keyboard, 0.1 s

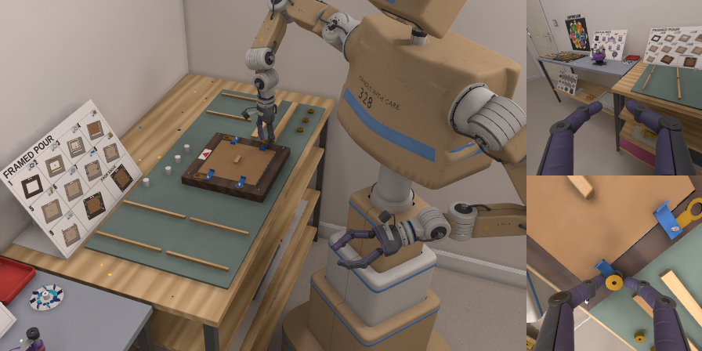R 12 1074 1601, 0 100 0, -42 0 91, 29, tips 0 -23 146, 0 22 146. L 194 968 947, -95 27 -17, -17 0 98, 34, tips 0 25 146, 0 -25 146. Base. Camera 1937, 0 61 79, 100 -1 0

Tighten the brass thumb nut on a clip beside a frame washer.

R> x8 thumb 0 3 0 index 0 -2 0
